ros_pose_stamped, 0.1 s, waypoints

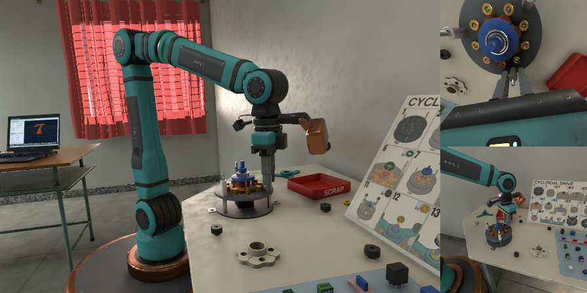R 474 -240 79, 0 0 -100, 27 96 0, 21. Camera 490 -923 282, -19 97 -17, 98 18 -6
pose: {position: {x: 0.4743, y: -0.2395, z: 0.0794}, orientation: {x: -0.134, y: -0.991, z: 0.000, w: 0.000}}
gripper: {position: 0.0206}

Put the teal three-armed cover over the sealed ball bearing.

pose: {position: {x: 0.4751, y: -0.2340, z: 0.1268}, orientation: {x: -0.134, y: -0.991, z: -0.001, w: 0.000}}
